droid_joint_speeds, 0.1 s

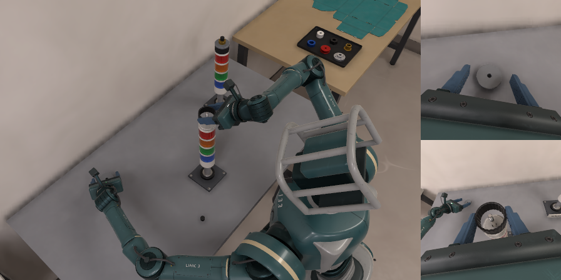R joints 114 29 -77 118 -114 91 78, 468 -39 365, 81 14 -57, 18 -98 0, 55. L joints 70 34 -77 50 -78 29 -31, 742 240 40, 71 -41 -57, -50 -87 0, 80. Torso joints 263. Base. Camera -38 552 1239, 39 -47 -79, -77 -64 0

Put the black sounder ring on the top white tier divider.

[-0.04, 0.01, -0.03, 0.05, -0.06, -0.01, 0.05, 0.57, 0.00, 0.00, 0.00, 0.01, 0.00, 0.00, 0.01, 0.27, 0.000, 0.000, 0.000, 0.00]
